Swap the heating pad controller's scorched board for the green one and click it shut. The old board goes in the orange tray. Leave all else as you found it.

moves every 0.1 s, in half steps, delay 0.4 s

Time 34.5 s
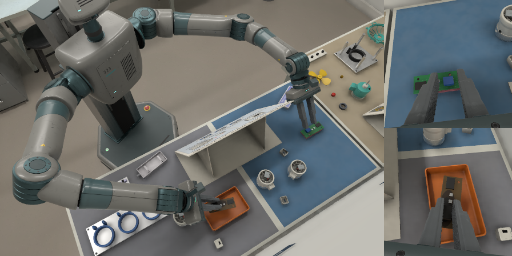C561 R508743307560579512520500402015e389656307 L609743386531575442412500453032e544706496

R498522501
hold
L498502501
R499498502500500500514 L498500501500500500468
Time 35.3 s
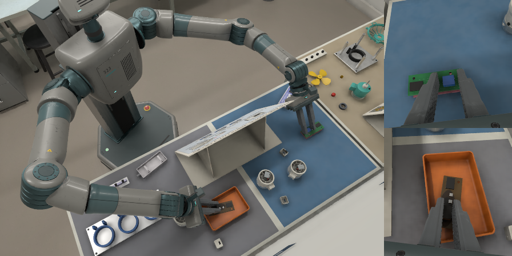C561 R508752306560579513521500402015e391661305 L611750384532575442412501452032e543709494

hold
R498484501 L498476501
R498470501 L495452503
R496450499 L487424517
R494438498500500500535 L476408537501498502500
R486426492 L460404564503498503500
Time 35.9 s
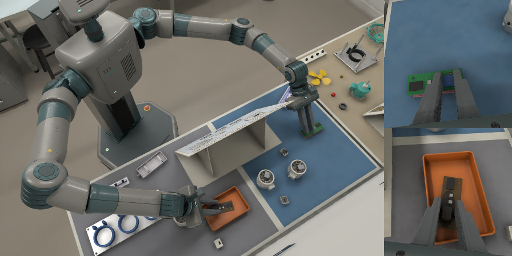C561 R508752306560579513521500402025e391661305 L611750384532575442412500452019e543709494

R477420486501502498500 L446410587505496503500
R465422476501502496500 L432420602505496503500
R456430472e442496491 L420428607507496504500
R454440469501502496500 L405436601507496506500
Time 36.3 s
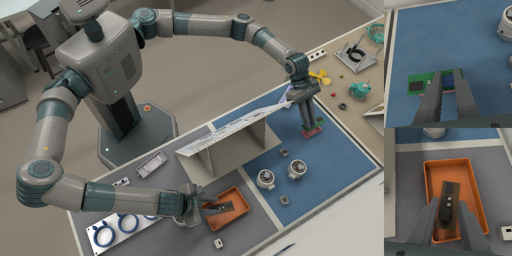C561 R508744306560579513521500402060e389657306 L608738388532576443413500451019e544704499

R458450470 L393442590507494506500
R465460474501502498500 L379450573e484472576
R474470481 L369458558505494503500e485474564
R482480489501500498500 L359466539505494503500e489472543
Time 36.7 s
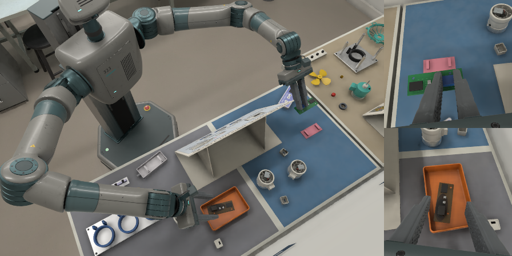C561 R502732302561578513520500402060e380654305 L597726404533578446414501449019e543698515

L353474523
L350484504503496503500
R498496499 L348490489501496502500
L349498477501496502500
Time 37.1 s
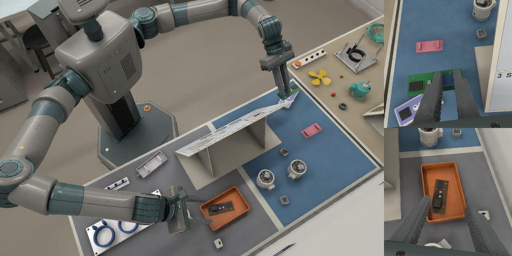C561 R498727298562577512519500402060e374653305 L578719414533579449416501446019e540694527

L351502469501496502500
L353506461499496502500
L355510453500496500500e517480403
L357512448500496500500
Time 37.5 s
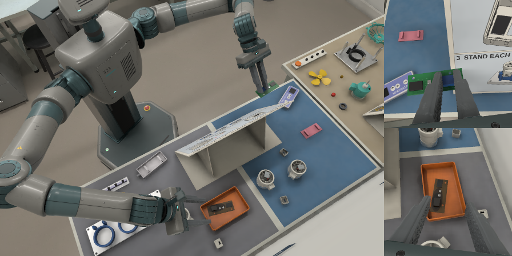C561 R497727298562577513520500402060e373654304 L555717413534580451417501444019e540691526

L358514442500496500500
L361516438498496499500
L364520435
L367520434498498499500e487482337
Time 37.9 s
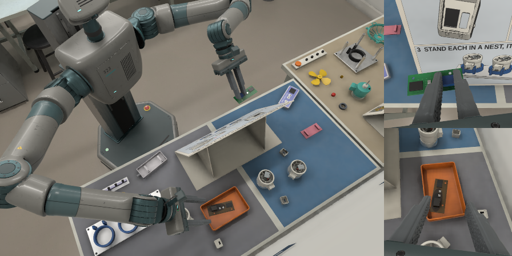C561 R497727298562577513520500402060e373654304 L532718406535580452419501442019e543689512

L369520432498498499500e473478329
L370522430498498499500e461456335
L371524426496498499500e446436339
L373524425496498499500e434430344
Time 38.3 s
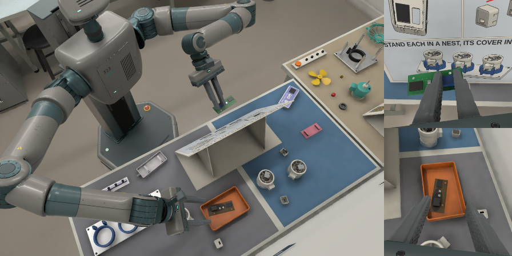C561 R497727298562577513520500402060e373654304 L511721396537579452420500440019e543686488

L373526425496498499500e424446343
L375526424496498499500e411440350
L378528422496498499500e404456355
L378528420497498497500
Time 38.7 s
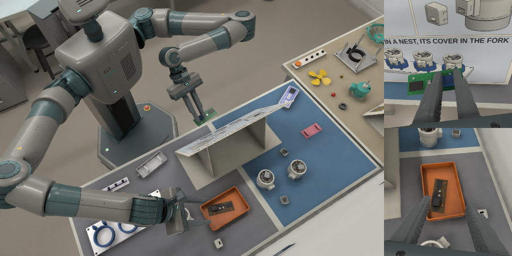C561 R497727298562577513520500402060e373654305 L491725384538579451421500439019e536677462

L378530420e390478367
L379530418496498499500e383476378
L381532419496498499500e381484388
L383534419496498499500e383504395
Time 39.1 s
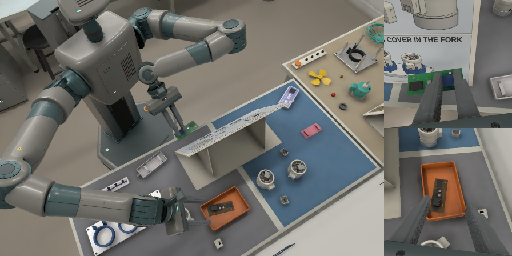C561 R497727298562577513520500402060e373654305 L472730371540577451422500437019e522669438

L388540423496498499500
L408550434
L428558450496500499500
L456558470
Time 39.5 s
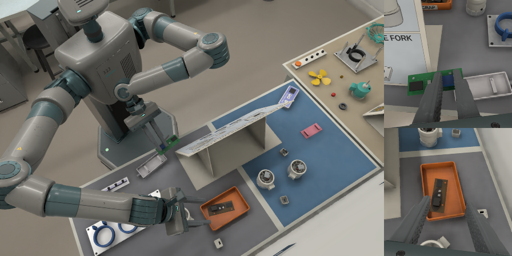C561 R497727298562577513520500402060e374654305 L455734360541577451423501436019e508666423

L477550486
L490534497
hold
hold
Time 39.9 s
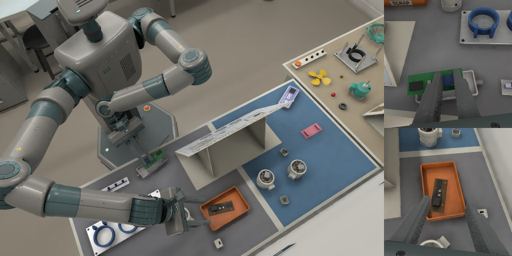C561 R497727298562577513520500402060e374654305 L440744349543575450424500435019e490672407

hold
hold
L501498502
hold
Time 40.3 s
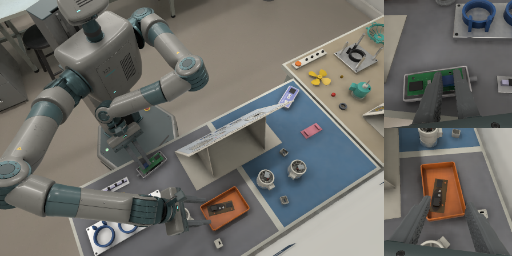C561 R497727298562577513520500402060e374654305 L439748348542575450423500436019e488675406

hold
L501498502
R501496504 L503498505
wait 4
L498500499
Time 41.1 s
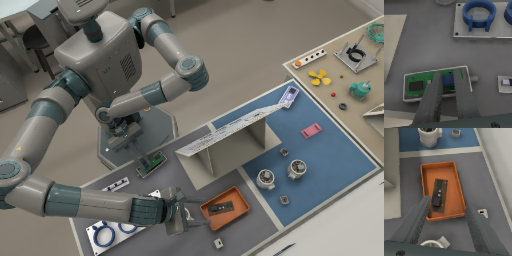C561 R497727298562577513520500402060e374654305 L440748348542575450423500436019e489675406

L496502499
L496504499
L498508501
L498510501
L499510502
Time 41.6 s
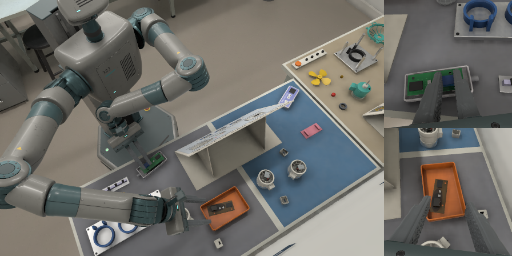C561 R497726298562577513520500402060e374654305 L440748348542575450423500436019e489676406

L499508502
L499506502
hold
hold
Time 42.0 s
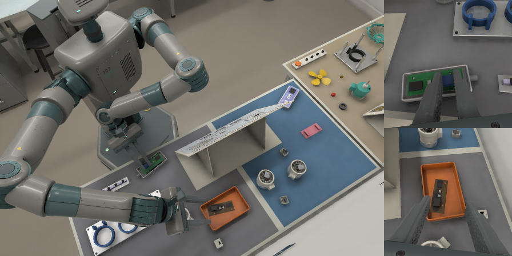C561 R497726298562577513520500402060e374654305 L439750348542575450423500436019e488677406

hold
hold
hold
hold
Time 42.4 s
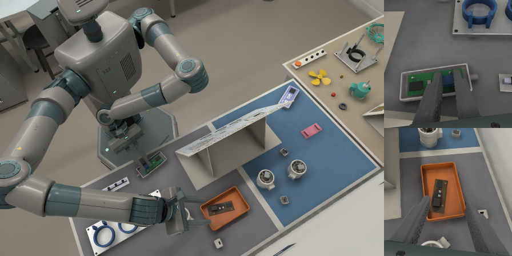C561 R497726298562577513520500402060e374654305 L439751348542575450423500436019e488677406

L499498504
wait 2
L499498502498498499514
L499498502498498499511
hold
L499498502500500500500
L499486504
L501466504
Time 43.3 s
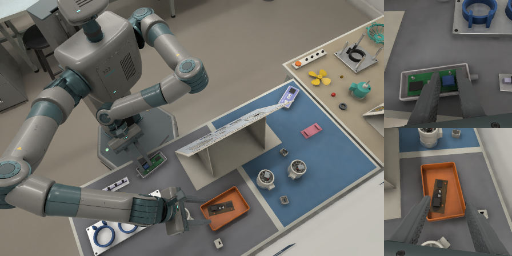C561 R497726298562577513520500402060e374654305 L439751348543575450424500435031e488677405

L512446516502504501500
L533434533504508501500e549452542
L557438559506514502538e583450568
L578448579509520504500
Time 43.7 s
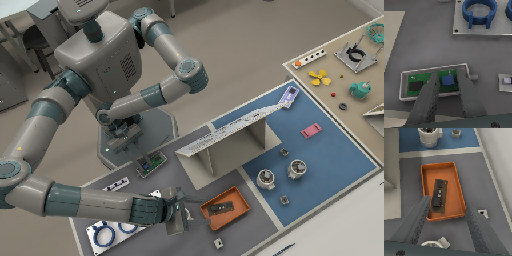C561 R497726298562577513520500402060e374654305 L439750348543575450424500435030e488677406

L593460593511524505500
L602468598511526505500
L604474600512526503500e631488644
L606478599512526503500e625492659
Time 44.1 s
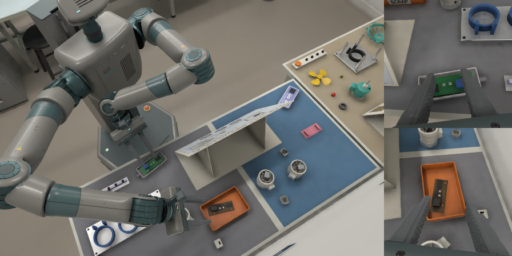C561 R497726298563577513520500402060e374654305 L446740355539577449420501440068e498669414

L609480597510528503500e619498676
L611482596509528504500e609510690
L614484592509528504500e599516704
L617484591507528504500e582524712
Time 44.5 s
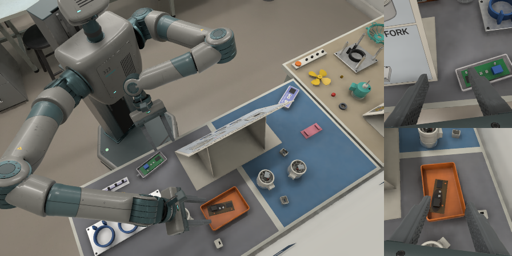C561 R497726298562577513520500402060e374654305 L462736369529581449412502452068e519667436

L618486587507528504500e565530714
L619488583505530503500e547538713
L622490580503530503500e528542706
L625492576503530503500
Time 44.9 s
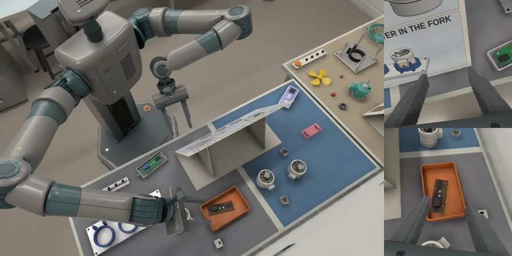C561 R497726298562577513520500402060e374654305 L480734384520584449406502467068e536668467

L627494575501530502500
L628496571501530502500
L629498567499532502500
L632500564499532502500e481540619
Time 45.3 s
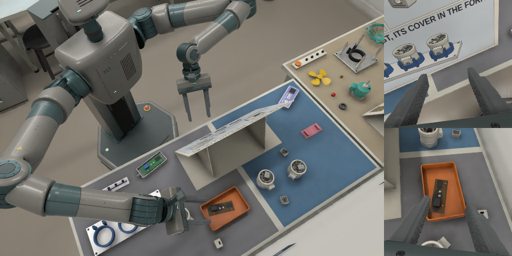C561 R497726298562577513520500402060e373654305 L499732396510585449402501483068e542674500

L633502560498532501500
L634504556496532501500
L635506552496532501500
L636508549494532500500
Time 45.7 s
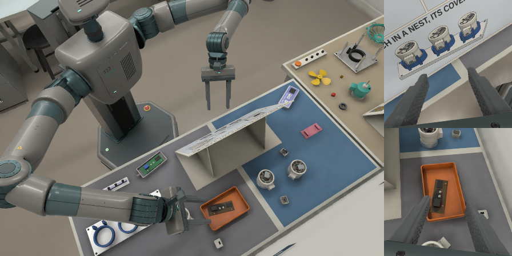C561 R497726298562577513520500402060e374654305 L520732407499586449400499499068e540682524

L637510545494532500500
L636512540492532500500
L637514536491532502500
L636518532489534501500
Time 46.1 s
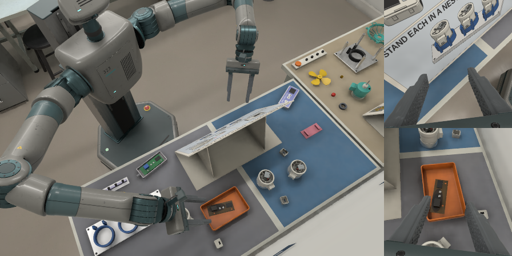C561 R497726298562577513520500402060e374654305 L541733415489585448401498517068e538687534

L637518528489532501500e522520431
L634522525489532501500e523516415
L627520521489530501500
L614520516489526501500
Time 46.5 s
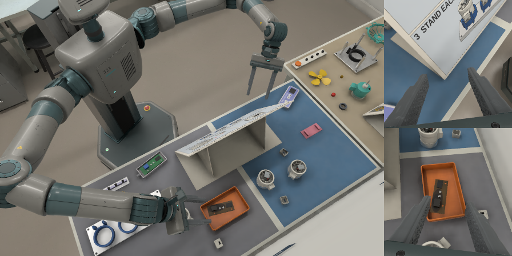C561 R497726298562577513520500402060e374654305 L563735421478582447406497534068e539692532

L598516512492524500500
L578514508492518500500
L557510505494514498500
L532506502
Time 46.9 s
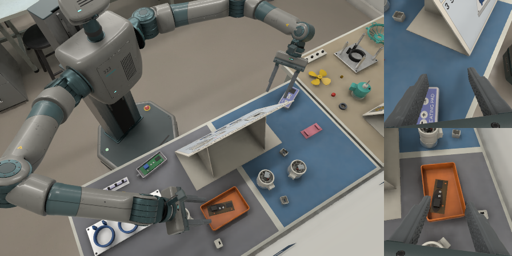C561 R497726298562577513519500402060e374654305 L584739425467578446413498550068e542694518

hold
hold
hold
hold
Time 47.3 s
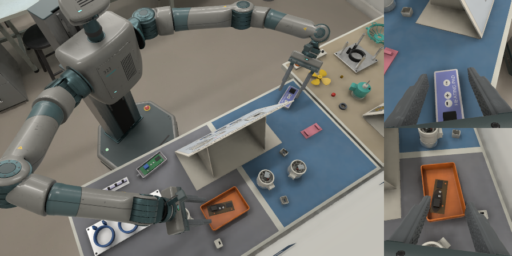C561 R497726298562577513520500402060e373654305 L595741426462575446418500557068e544695501

hold
hold
R498498501
L496498501
L494498500
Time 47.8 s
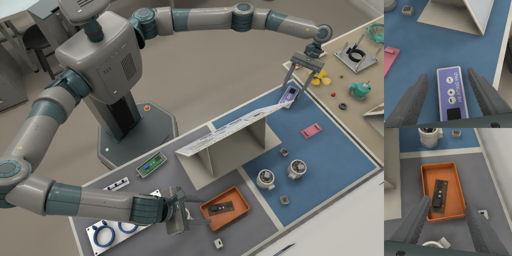C561 R497726298562577513520500402060e373654305 L596741426463576446418500557068e544695500

hold
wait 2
L490512491
L484528481
L480546474502502501500
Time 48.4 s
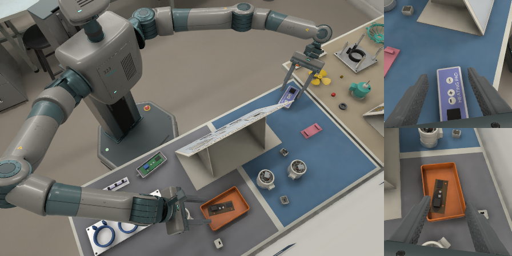C561 R497726298562577513520500402060e373654305 L595741426463576447418500557068e544695500

L479554472
L479552476
L484544483
L490526491
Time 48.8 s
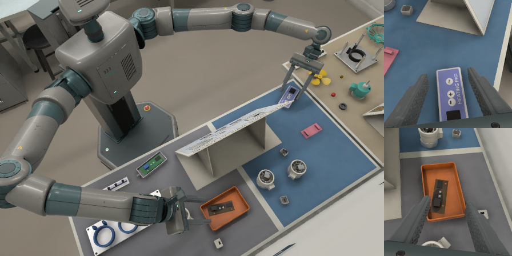C561 R497726298562577513520500402060e373654305 L594744424463576447418500558068e544697501

hold
hold
L496498501500500500460
L496498501500500500460
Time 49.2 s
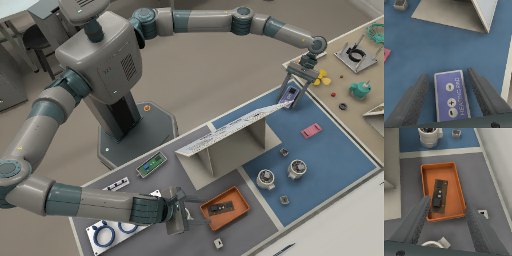C561 R497726298562577513520500402060e373654305 L592752420462576448419499558068e544701500

L498498501500500500460
L498498501500500500490
L498494501500500500490
L498476501498500499490
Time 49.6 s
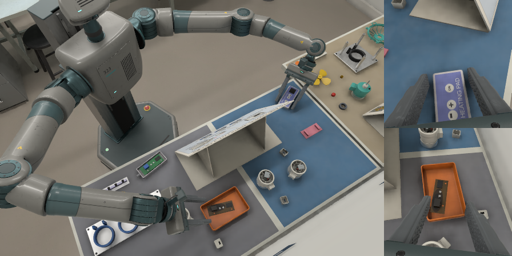C561 R497726298562577513520500402060e373654305 L591753420462576448419499558051e544701500

L494452500
L479426501
L458408501500502500500
L427402501500506500500
L401404501500508500500
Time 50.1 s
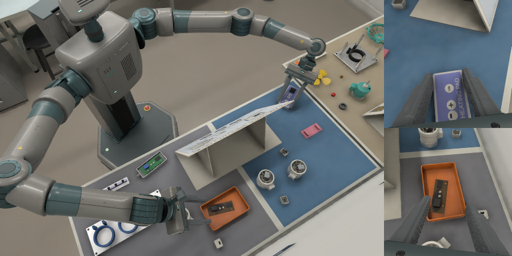C561 R497726298562577513520500402060e373654305 L591750420462576447419500558051e544700501

L379416497500510500500e491466572
L366428489499510502500
L358442481499512502500
L354454472499510502500
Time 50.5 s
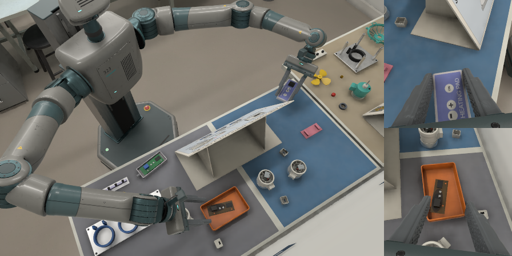C561 R497726298562577513520500402060e373654305 L583736420462576448420500559051e544695510

L355462462499510502500
L355468455499510502500
L355476447499510502500
L356482443499510502500e504490478
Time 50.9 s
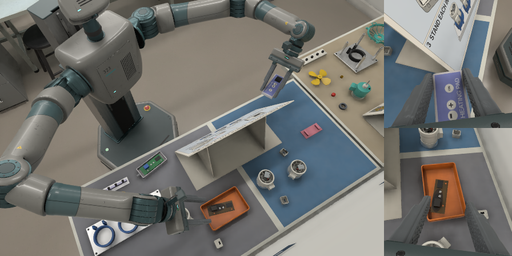C561 R497726298562577513520500402060e373654304 L562727417459577450423500564051e542691520

L357488439499508502500e504486468
L359492438499508502500
L360496434499508502500
L361498432
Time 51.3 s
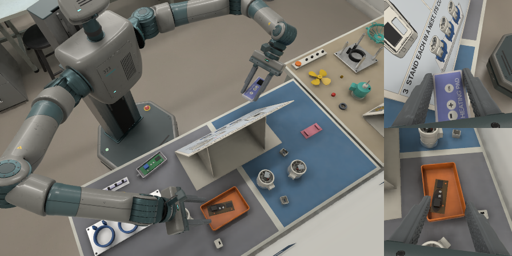C561 R497726298562577513520500402060e374654305 L540722409457577452426500567051e542689520

L363502431498506501500
L363504431498506501500
L364506429498508501500e505486410
L366508427
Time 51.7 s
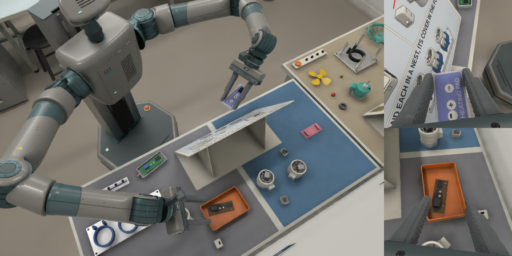C561 R497726298562577513520500402060e373655305 L519722399455576454429500570051e543687513

L366508427500506500500
L367510425500506500500
L369512426500506500500
L372512427498506499500e482486379
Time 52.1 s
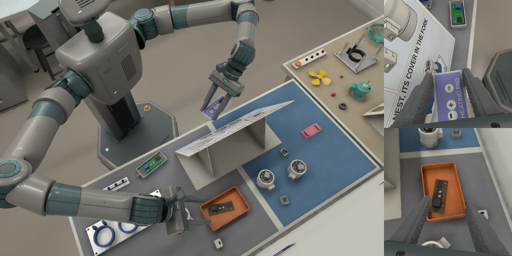C561 R497726298562577513520500402060e373654305 L498723388453576455431500573051e544685500

L382512431e478486387
L394510439498504501500e475482398
L414508450e477490415
L436506462
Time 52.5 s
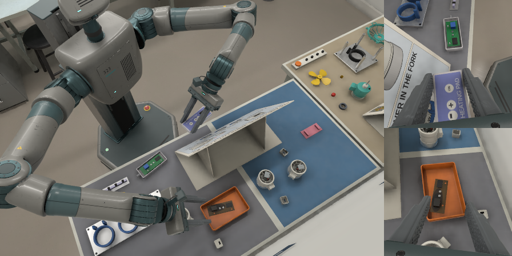C561 R497726298562577513520500402060e373654305 L477725375452576457434500575051e542682482

L458504479500502500500
hold
hold
L498498501
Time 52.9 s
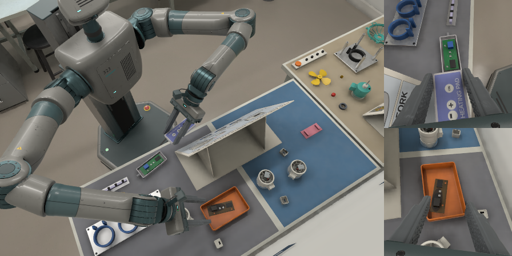C561 R497727298562577513520500402060e373654305 L463727366451576458435500576051e539679468

hold
hold
hold
hold
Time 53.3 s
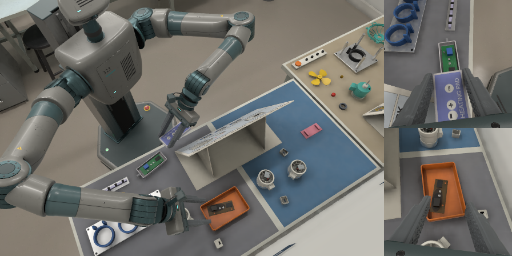C561 R497726298562577513520500402060e373654305 L460727365450576458435500576051e538679465

L501498504
L503498505
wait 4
L486504492
L468512479
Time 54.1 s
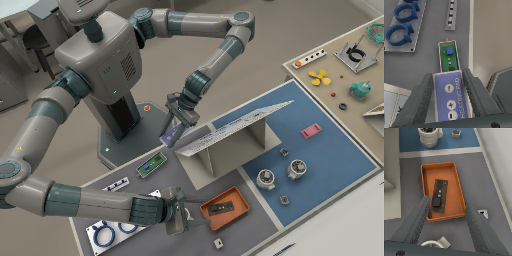C561 R497726298562577513520500402060e373654305 L460727365450576458435500576051e538679466

L448520463
L435526450
L419532437498502499500
L411536431e452510398
L405544429e445512394
